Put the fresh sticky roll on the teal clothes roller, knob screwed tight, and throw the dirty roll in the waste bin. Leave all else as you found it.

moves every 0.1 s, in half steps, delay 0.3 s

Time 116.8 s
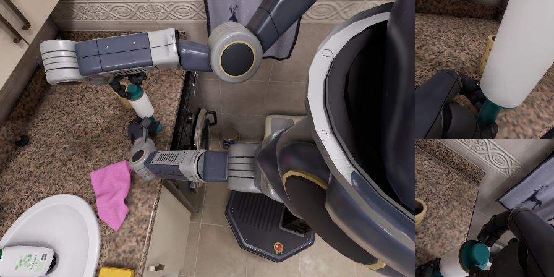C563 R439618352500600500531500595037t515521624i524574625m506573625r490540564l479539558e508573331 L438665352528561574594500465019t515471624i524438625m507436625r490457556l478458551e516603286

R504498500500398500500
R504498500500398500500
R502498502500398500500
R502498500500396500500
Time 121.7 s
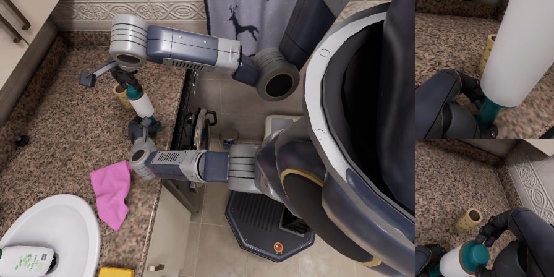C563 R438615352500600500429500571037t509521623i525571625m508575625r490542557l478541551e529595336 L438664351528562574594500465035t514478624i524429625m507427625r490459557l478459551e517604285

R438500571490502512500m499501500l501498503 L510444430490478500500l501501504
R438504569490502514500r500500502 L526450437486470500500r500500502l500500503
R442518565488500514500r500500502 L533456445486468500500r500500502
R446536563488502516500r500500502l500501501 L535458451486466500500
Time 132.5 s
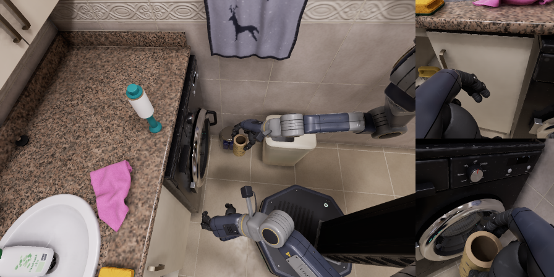C563 R518701346467591477443500582045t515517624i524577626m505577626r490543556l478542551e629665341 L494693279479585549592500540060t515491624i524416626m507415626r490459566l478461559e581664206

R500536500e498540500 L502538500e500540500
R502534500e500540500 L502536498e500540500
R502540500e500540500 L502538498e500540500
R502540500e500540500 L502538500e500540500
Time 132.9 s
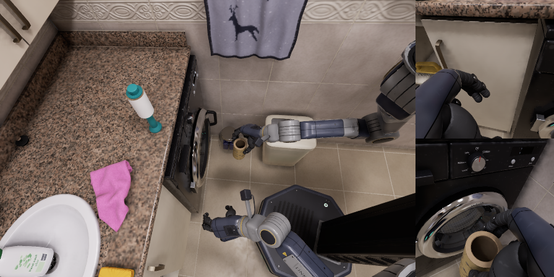C563 R518709345467591477443500582045t515517624i524577626m505577626r490543556l478542551e629672341 L494701279479585549592500540060t515491624i524416626m507415626r490459566l478461559e581671206

R502538498e500540500 L502538500e500540500
R502536498e500540500 L500538500e500540500
R502538500e500540500 L500540498e500540500
R502540500e500540500 L502540500e500540500
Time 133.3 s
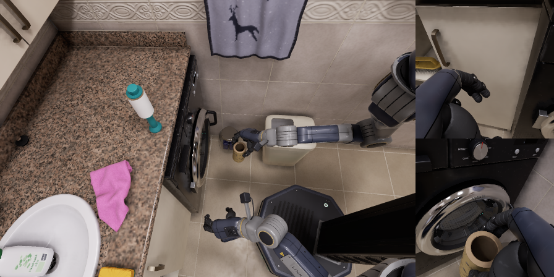C563 R518718346467591477443500582045t515517624i524577626m505577626r490543556l478542551e629681341 L494710279479585548592500540060t515491624i524416626m507415626r490459566l478461559e581679206

R502538500e500540500 L502538500e500540500
R500536500e500540500 L502536500e500540500
R500530498e498540500 L502532498e500540500
R502524498e498540500 L502526498e500540502
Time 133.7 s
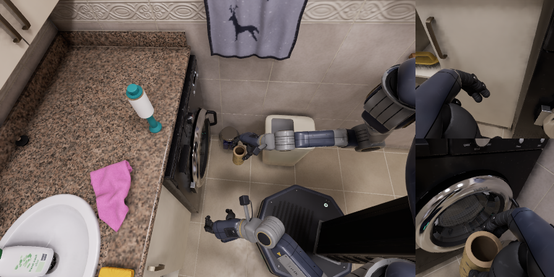C563 R518726346467591477443500582045t515517624i524577626m505577626r490543556l478542551e629690341 L494719279479585549592500540060t515491624i524416626m507415626r490459566l478461559e581688206

R502518500e500528500 L500518500e500528502
R502512500e500514500 L500512500e498516502
R502506500
hold
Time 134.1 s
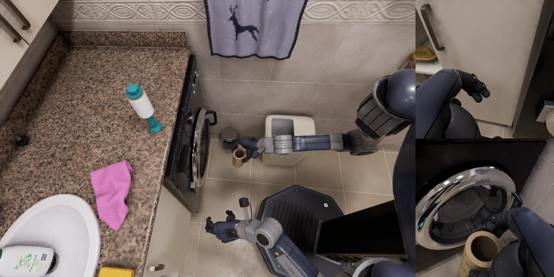C563 R518734345467591477443500582045t515517624i524577626m505577626r490543556l478542551e628700341 L494726279479585549592500540060t515491624i524416626m507415626r490459566l478461559e581699206

hold
hold
R518506514500506498500
R539512531500512498500 L502500500
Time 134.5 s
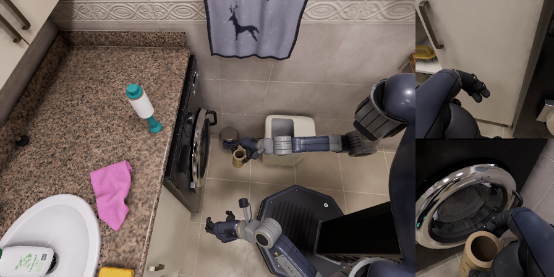C563 R518735346467591477443500582045t515517624i524577626m505577626r490543556l478542551e629700341 L494727279479585549592500540060t515491624i524416626m507415626r490459566l478461559e581699206

R557518545500516498500
R567522556502520496500
R573524560502522494500
R573524560500522494500e552470509
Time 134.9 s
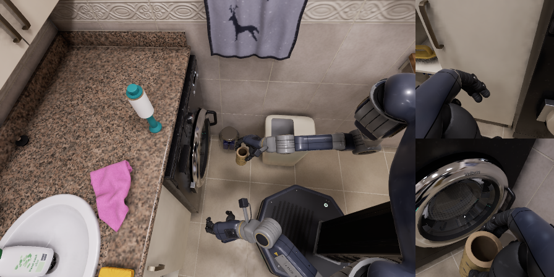C563 R525738352466592479449501586045t515517624i524577626m505577626r490543556l478542551e635697343 L494728279479585549592500540060t515491624i524416626m507415626r490459566l478461559e581699206

R573524560500522496500e550468507
R573524562502522496500e546470497
R575526562502522494500e540474491
R573526560502522494500e534476489
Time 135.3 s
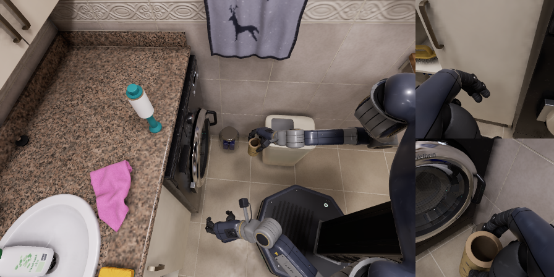C563 R541743366467593486465502594045t515517624i524577626m505577626r490543556l478542551e646691345 L494728279479585549592500540060t515491624i524416626m507415626r490459566l478461559e581699206

R573524560502522494500
R573524560502522494500
R573526560500522494500i498490498m501493498
R573528560500524494500e514490488
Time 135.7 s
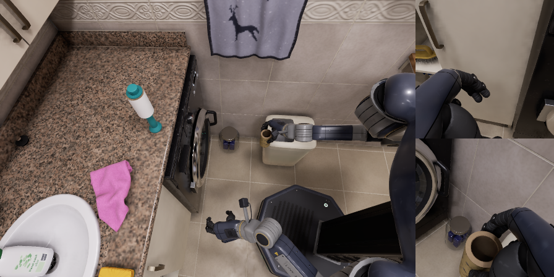C563 R555748378468594492479502598045t515517624i524577626m505577626r490543556l478542551e653686343 L494727279479585549592500540060t515491624i524416626m507415626r490459566l478461559e581699206

R571530560502524496500e510494490
R569532558502524494500e504498488
R565532556502524494500e496504488
R559530551502524494500e492510490
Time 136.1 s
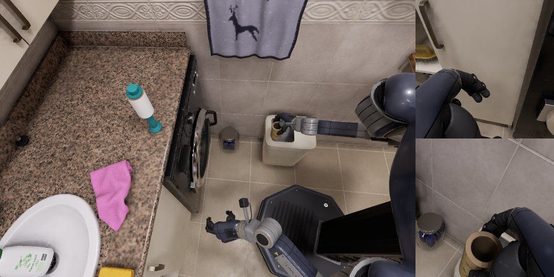C563 R573755394471596498499502600045t515517624i524577625m506577625r490543556l478542551e658683339 L494728279479585548592500540060t515491624i524416626m507415626r490459566l478461559e581699206

R549526541502520496500e492510492
R537518529502514496500
R520510514502508498500
R506502504
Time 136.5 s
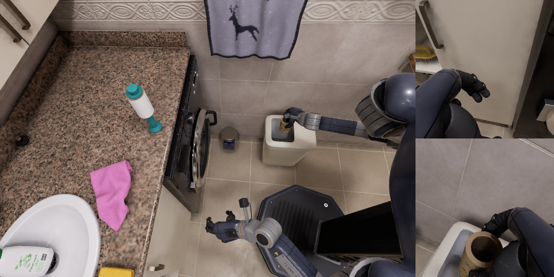C563 R584762404475597503514501599045t515517624i524577625m506577625r490543556l478542551e657684338 L494728279479585548592500540060t515491624i524416626m507415626r490459566l478461559e581699206

hold
hold
hold
hold
hold
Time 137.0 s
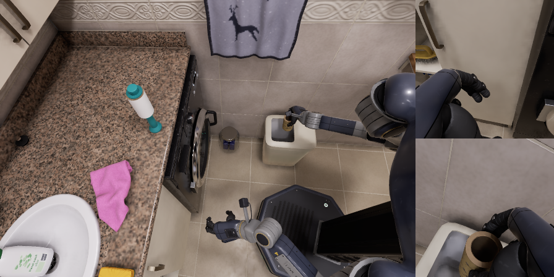C563 R588764407476597505519499598045t515517624i524577625m506577625r490543556l478542551e656685337 L494728279479585548592500540060t515491624i524416626m507415626r490459566l478461559e581699206

R498498498
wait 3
R494516512
R487534524
R485546524
